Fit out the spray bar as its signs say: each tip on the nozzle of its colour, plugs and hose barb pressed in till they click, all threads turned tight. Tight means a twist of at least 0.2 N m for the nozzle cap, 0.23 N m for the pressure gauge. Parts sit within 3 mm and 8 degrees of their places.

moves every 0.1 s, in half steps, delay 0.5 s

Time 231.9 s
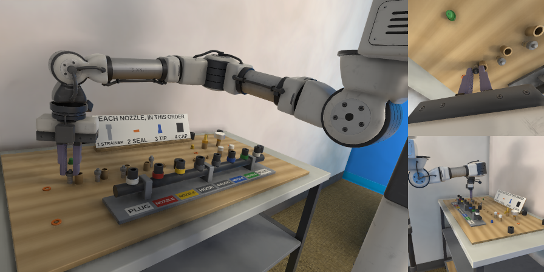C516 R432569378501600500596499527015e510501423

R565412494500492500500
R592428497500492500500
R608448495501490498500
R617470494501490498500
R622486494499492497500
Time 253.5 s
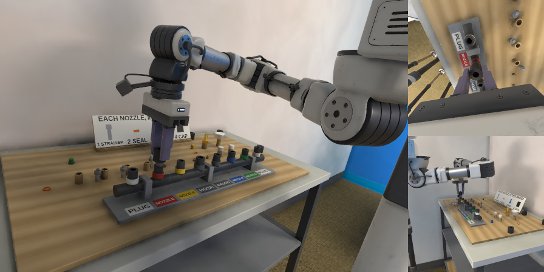C516 R482551375500600500435500576028e541501443

R500504500500550500500
R500504500500600500500
R500504500500620500500
R500504500500622500500
R500504500500622500500
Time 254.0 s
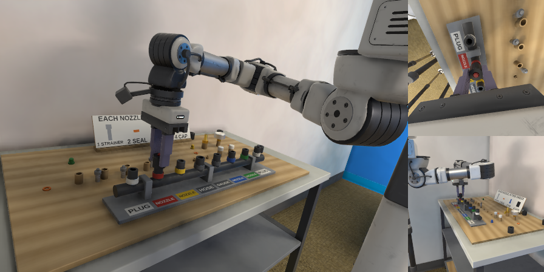C516 R482553375500600500434500575028e541502443

R500504500500622500500
R499504502500622500500
R500504500500622500500
R500504500500622500500
R500504500500622500500e505478498
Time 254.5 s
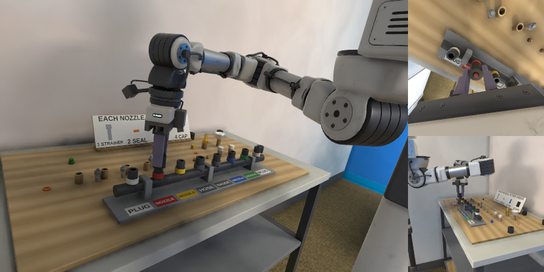C516 R482554375500600500530500595028e542496442

R500504500500622500500
R500504500500622500500
R500506500500622500500
R500506500500624500500
R500506500500624500500e501492498
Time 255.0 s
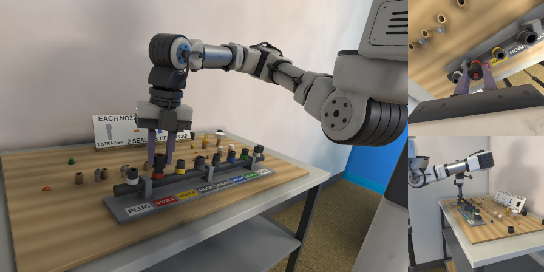C516 R482554375500600500597500526028e543489442

R500506500500622500500e499506502
R500506500500622500500e501496498
R500504500500622500500e499508502
R500506500500622500500e499504502
R500506500500622500500e499494497
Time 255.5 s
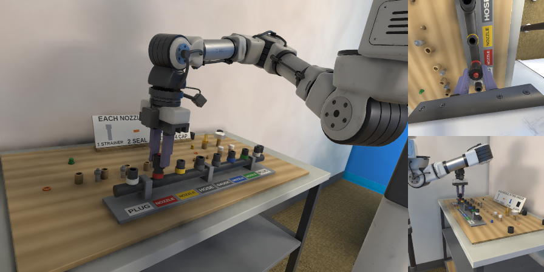C516 R482554375500600500556500417028e544482440

R500506500500622500500e497506501
R500506500500622500500
R500506500500622500500e497498497
R500504500500624500500e499510502
R500506500500624500500
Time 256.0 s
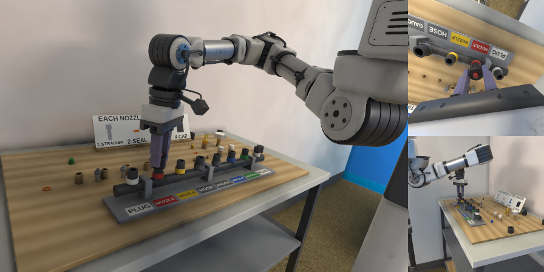C516 R482554375500600500450500413028e544481439

R500506500500614500500e500480494
R500506500500572500500
R500504500500528500500
hold
hold
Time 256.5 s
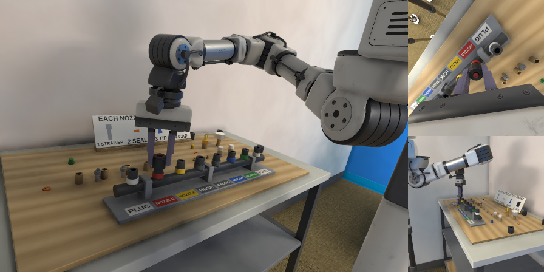C516 R482554375500600500400500508028e544481439

R500504500500500500510
R500504500500500500509
hold
hold
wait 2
R500500500500492500500
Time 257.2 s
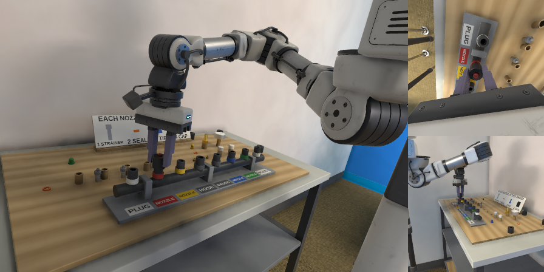C516 R482554375500600500408500539028e544479439

R500498500500450500500
R500496500500406500500
R500496500500384500500
R500498500500380500500
R500500500502380501500e494538508
